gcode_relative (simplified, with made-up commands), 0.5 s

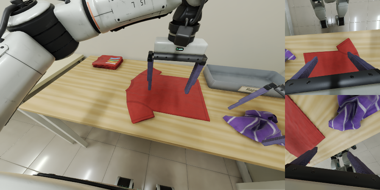R 378 -343 127, 0 40 -92, -80 -56 -24, 128. L 439 -43 205, 0 0 -100, 0 100 0, 128. Base. Head 9 46. Camera 150 12 450, 69 10 -72, 15 -99 0

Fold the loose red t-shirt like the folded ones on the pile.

T1 G91 G1 X32.8 Y53.0 Z-7.4 A-2.3 B7.8 C-10.8 S128.0
